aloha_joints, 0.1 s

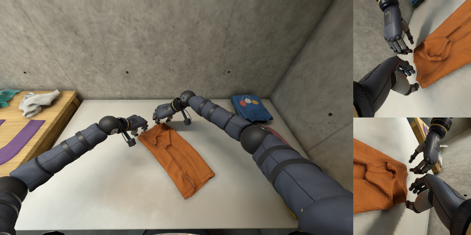R joints 60 8 -68 56 89 -53 -77, 613 74 65, 28 14 -95, -21 97 8, 30, tips 15 24 124, 21 69 125, 4 69 125, -12 70 122, -27 72 109. L joints 33 47 -50 104 41 -51 2, 549 190 57, 19 10 -98, -73 68 -7, 30, tips 15 -24 125, 21 -69 125, 4 -69 125, -12 -70 122, -28 -72 109. Torso joints 719. Base. Head 0 49. Camera 128 0 648, 66 0 -75, 0 -100 0
[0.576, 0.816, -0.880, 1.822, 0.715, -0.882, 0.034, 0.31, 0.015, -0.024, 0.125, 0.021, -0.069, 0.125, 0.004, -0.069, 0.125, -0.012, -0.070, 0.122, -0.028, -0.072, 0.109, 1.041, 0.135, -1.191, 0.972, 1.555, -0.932, -1.340, 0.31, 0.015, 0.024, 0.124, 0.021, 0.069, 0.125, 0.004, 0.069, 0.125, -0.012, 0.070, 0.122, -0.027, 0.072, 0.109, 0.719, 0.000, 0.000, 0.000, -0.001, 0.850]

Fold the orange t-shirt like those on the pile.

[0.550, 0.799, -0.878, 1.801, 0.674, -0.852, 0.054, 0.31, 0.015, -0.024, 0.124, 0.021, -0.069, 0.125, 0.004, -0.069, 0.125, -0.012, -0.070, 0.122, -0.027, -0.072, 0.109, 1.038, 0.056, -1.162, 0.815, 1.600, -0.950, -1.485, 0.31, 0.015, 0.024, 0.124, 0.021, 0.069, 0.125, 0.004, 0.069, 0.125, -0.012, 0.070, 0.122, -0.027, 0.072, 0.109, 0.719, 0.000, 0.000, 0.000, 0.000, 0.850]
